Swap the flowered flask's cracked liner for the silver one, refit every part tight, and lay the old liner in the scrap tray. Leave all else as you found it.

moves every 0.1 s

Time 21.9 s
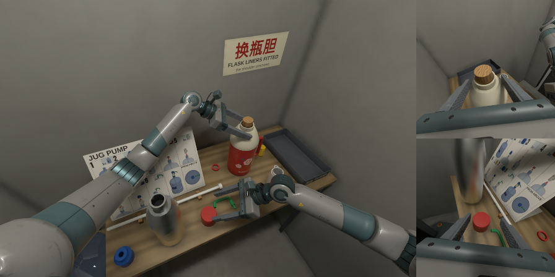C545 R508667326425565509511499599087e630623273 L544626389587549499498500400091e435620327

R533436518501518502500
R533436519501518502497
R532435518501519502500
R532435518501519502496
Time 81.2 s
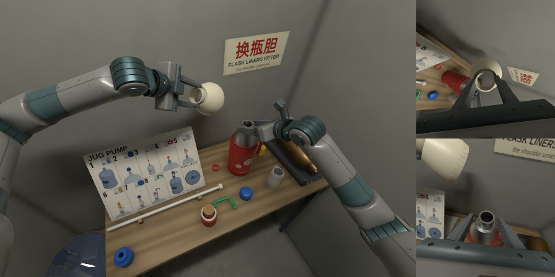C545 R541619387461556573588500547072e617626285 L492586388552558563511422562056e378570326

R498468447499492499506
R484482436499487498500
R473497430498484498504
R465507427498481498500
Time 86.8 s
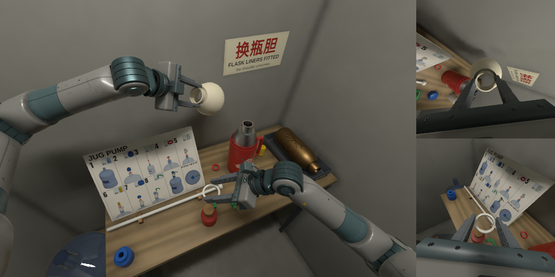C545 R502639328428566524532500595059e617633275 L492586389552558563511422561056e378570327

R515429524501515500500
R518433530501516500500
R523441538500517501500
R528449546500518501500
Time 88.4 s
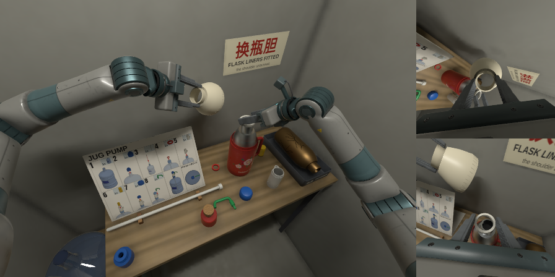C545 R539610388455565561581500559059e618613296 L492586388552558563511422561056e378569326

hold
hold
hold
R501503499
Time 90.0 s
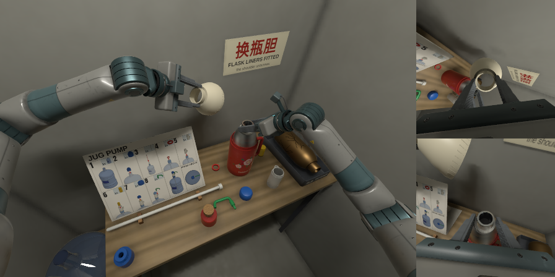C545 R540623390456565562582500558059e618619291 L492586389552558563511422561056e378570326

hold
R500499499
hold
R500499499500500500527 L501499499
L508500499497500502500
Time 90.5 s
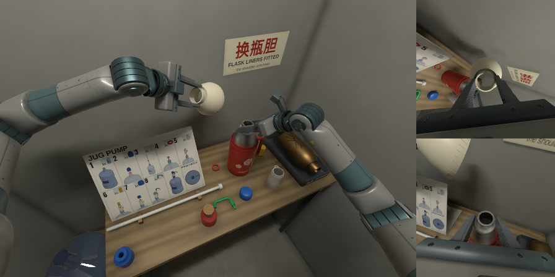C545 R540623390457565562582500557064e618619291 L492586388552558563511422561056e378570326

R501497498 L516502499493499505500
R504489493 L530504500487498509500
R510479487501500500489 L541505500482497513500e565472541
R521472478501501501500 L550506499478496516500e580466544
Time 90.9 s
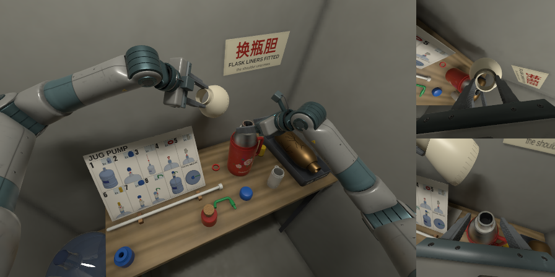C545 R541621389457565562582500557081e620618291 L499587389546568557516430570056e389566334

R532475470502501501473 L555506498476496518500e592463542
R542496467503503502500 L556505497475496519500e597464536
R546520470504504502486 L556505496475496519500
R546543478504505503500 L555503496475496518500
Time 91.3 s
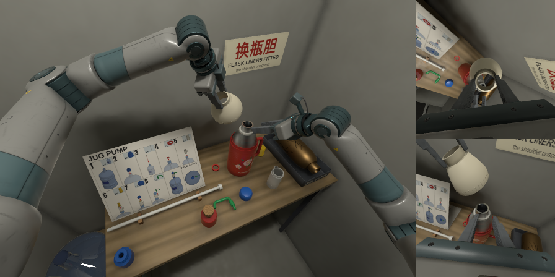C545 R552618380458563565583499555040e629618281 L516590389529588538524455586056e416555346

R542555488505506503497 L554503496476496518500
R535560499505506503500 L551503497477496517500
R527562509505506503500 L547502497478496516500
R522562517505506503500 L539501497482496513500
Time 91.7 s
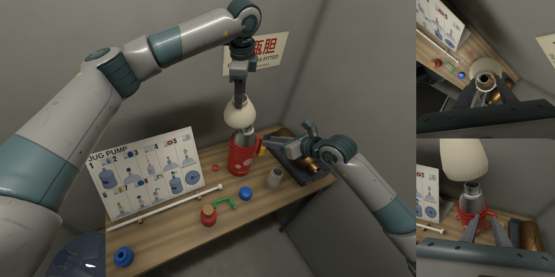C545 R563636379459558570587500550037e633625263 L532592389510599513526484595056e448547348

R517564522505506502500 L530500497486497510500
R514559522505506502500 L519500497491498507500
R510549518
R506533512503503501500
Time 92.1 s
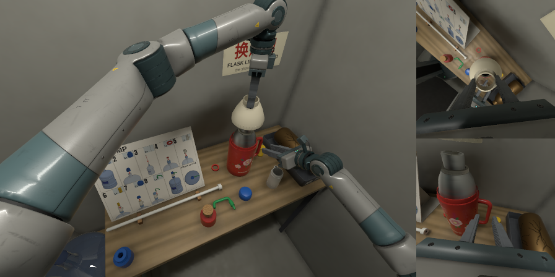C545 R568654386462554575589500545037e627632258 L540592388500600500524500597056e468543345

hold
R501507502
hold
hold
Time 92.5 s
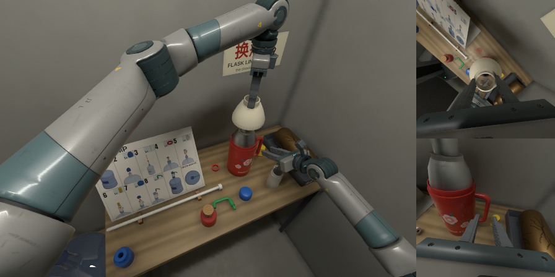C545 R570659388462552577590500544037e626634257 L540592388500600500524500597056e469543345

hold
hold
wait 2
R497498499 L497498499
L496498498
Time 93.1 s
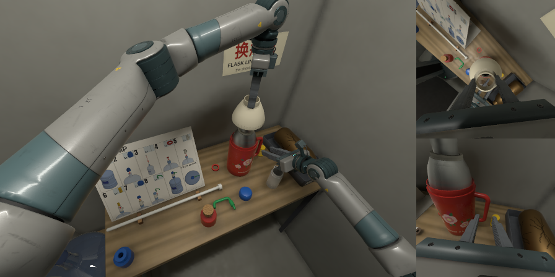C545 R570659388463552577590500544037e626634257 L540592388500600500524500597056e469543345

hold
hold
hold
hold
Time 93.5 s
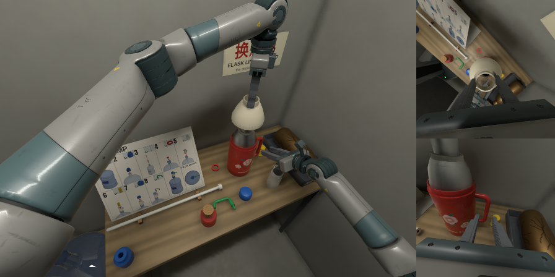C545 R569659388463552577590500544037e626634257 L540592388500600500524500597056e468543345

R495504508 L500508499
R491510517 L500517499
R486517526 L500530499
R484519531 L499538499
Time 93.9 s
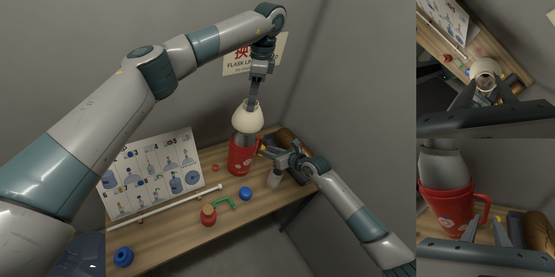C545 R567662393462552577590500544037e623635261 L540598388500600500524500597056e468545345

R484520530 L498544499
R486517527 L498544498
R490511518 L498539497
R494505509500501500463 L499531498
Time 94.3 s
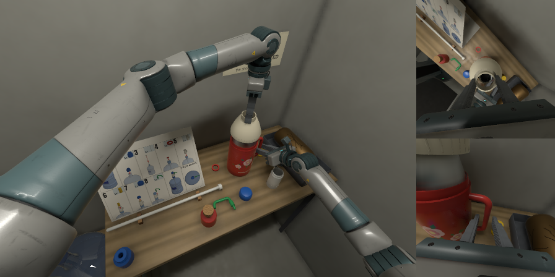C545 R563668401462552577590500544035e616636268 L540611388500600500524500597056e467553345

L498524498
L499519498
L499516498
L498515499
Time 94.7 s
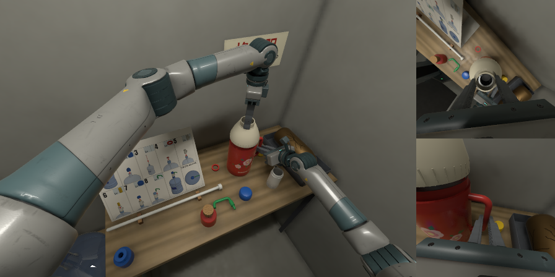C545 R563668401463552577590500544015e615637269 L540618388500600500524500597056e466558346

L498514499
L498513499500501500500
L498509499500507500500
L498505499500516500500
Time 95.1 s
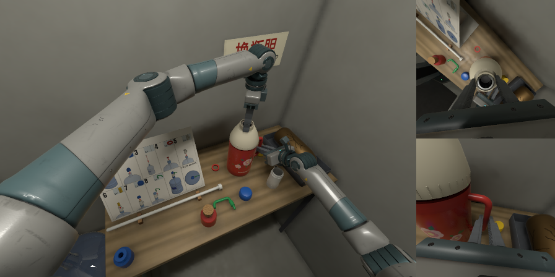C545 R563668401463552577590500543015e615637269 L540621388500600500527500596056e466560346

L498502498500529500500
L498502498500541500500
L498502498500554500500
L498502498500563500500
